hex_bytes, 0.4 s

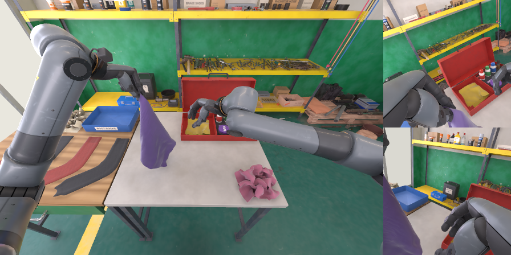R 7 360 442, -51 86 0, -23 -14 96, 31, tips 17 23 123, 26 70 124, 6 70 124, -13 40 67. L -173 245 429, 34 94 1, -17 7 -98, 0, tips 16 -43 123, 24 -52 125, 6 -46 124, -14 -43 57. Base. Head 0 42. Camera 1461, 0 67 74, 100 0 0

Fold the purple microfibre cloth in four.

7B57C387A77293F8BBAE280080080080080080080080080080080080081B8037AA800800800FFF800800800800800800800800800800800800800800800800800
